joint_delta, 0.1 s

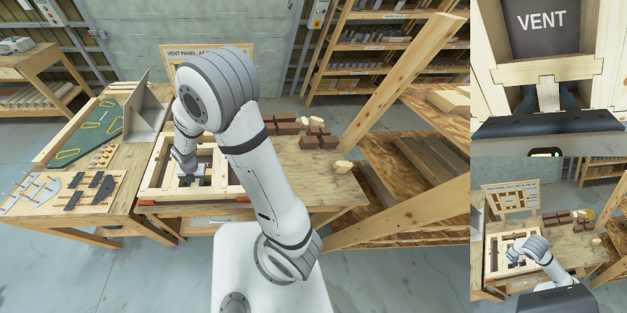R joints -46 29 122 1 29 46, 361 317 66, -1 0 -100, -1 -100 0, 48. Torso joints 543. Base. Head -2 52. Camera -1 147 718, 62 -2 -79, -4 -100 0

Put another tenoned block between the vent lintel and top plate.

R500490500500510500500 B500500500 E500499
